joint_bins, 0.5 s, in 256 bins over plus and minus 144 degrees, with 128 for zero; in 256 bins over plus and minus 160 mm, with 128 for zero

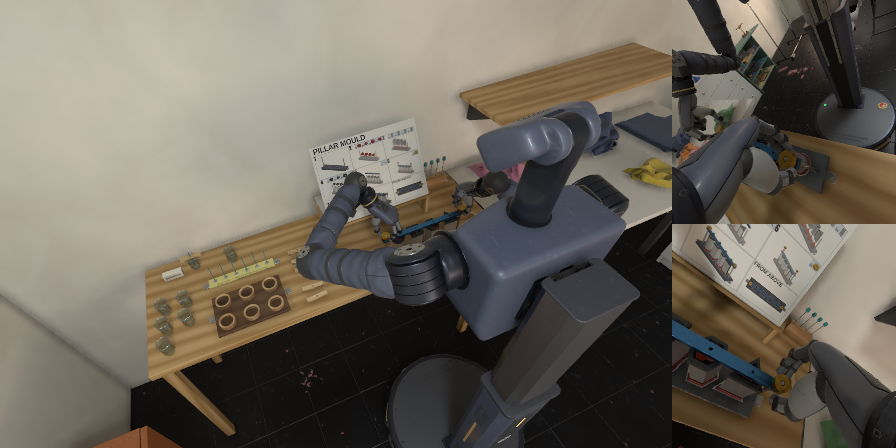R joints 7 32 -20 130 13 -91 37, 448 -214 156, 0 -1 -100, 100 -6 0, 29, tips 16 23 124, 23 67 125, 7 67 125, -10 43 56, -22 42 51. L joints 54 31 -61 89 96 -92 -82, 449 92 158, 0 0 -100, 68 73 0, 26, tips 14 -27 124, 24 -67 125, 6 -68 125, -10 -43 56, -22 -42 51. Torso joints 791. Base. Camera -286 487 1097, 66 -20 -72, -37 -93 -8

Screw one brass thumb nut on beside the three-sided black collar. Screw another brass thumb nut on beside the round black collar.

136 141 127 115 175 142 73 78 127 128 129 129 127 128 128 129 128 128 128 128 128 128 128 114 137 136 149 101 148 183 67 128 128 128 128 128 128 128 128 128 128 128 128 128 128 128 128 128 128 128
